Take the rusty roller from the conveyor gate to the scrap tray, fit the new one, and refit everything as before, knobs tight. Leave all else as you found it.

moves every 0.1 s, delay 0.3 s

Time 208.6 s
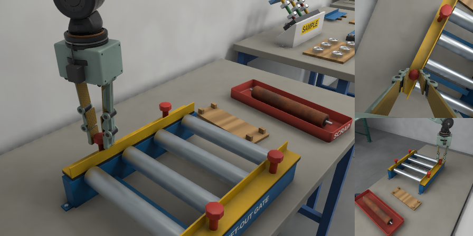C531 R453616426500600500587500451033e562488415

R500498499500542500500
R500498499500535500500
R500498499500519500500
R500498500500506500500
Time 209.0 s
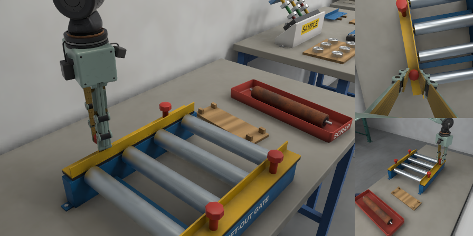C531 R453616426500600501543501410033e562488415

hold
hold
hold
R500498499500482500514
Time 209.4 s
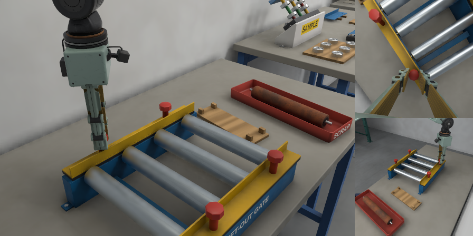C531 R453616426500600501511500401033e562488415

R500498499499465500500
R500498499499458500500
R500498500500458500500
R500501500500458500500
R500501500500458500500
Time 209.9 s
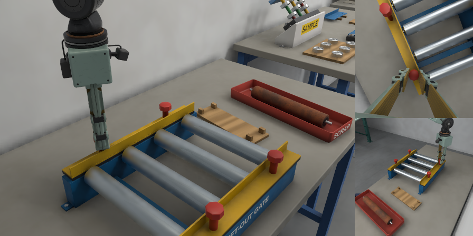C531 R453616426500600500535500406035e562488415

R500501500500458500500
R500500500500458500500
R500500500500458500500
R500500500500458499500
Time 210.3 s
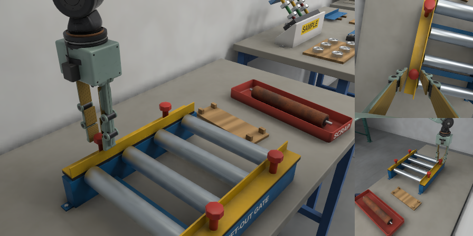C531 R453616426500600500583500444048e562488415

R500500500500459500500
R500501500500459500500
R501499500500458500500
R500500500500458500500
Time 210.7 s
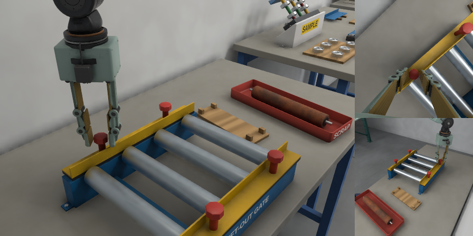C531 R453615426500600500600500503048e562488415

R500501500500458500500
R500500500500459500500
R500500500500459500500
R500499500500458500500
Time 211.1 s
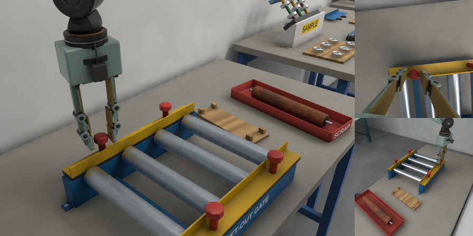C531 R453616426500600500579500561048e562488415

R500500500500458500500
R500500500500458500500
R500500500500459500500
R500500500500459500500
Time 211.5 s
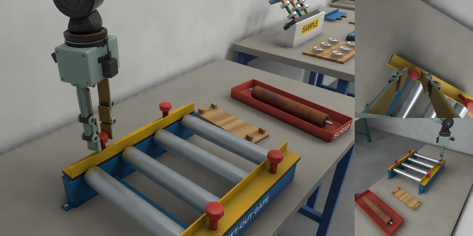C531 R453616426500600500530500596048e562488415

R500500500500458500500
R500500500500458500500
R500500500500459500500
R500500500500458500500
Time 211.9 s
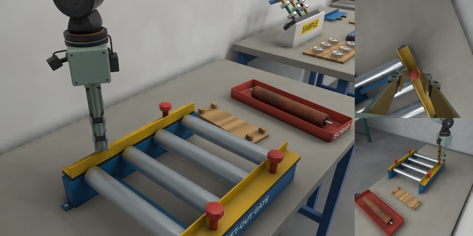C531 R453615426500600500469500595048e562488415

R500500500500458500500
R500500500500458500500
R500500500500459500500
R500500500500458500500
